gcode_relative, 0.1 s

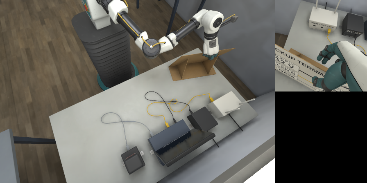R 438 -636 1052, 41 22 -89, -23 -92 -33, 40, tips 15 19 124, 24 74 125, 6 74 125, -10 40 66, -22 39 60. Base. Camera -219 -873 1682, 20 33 -92, 87 -50 1

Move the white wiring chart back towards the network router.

G91 G1 X0.4 Y1.2 Z-3.7 A0.0 B0.0 C0.0 S40.1
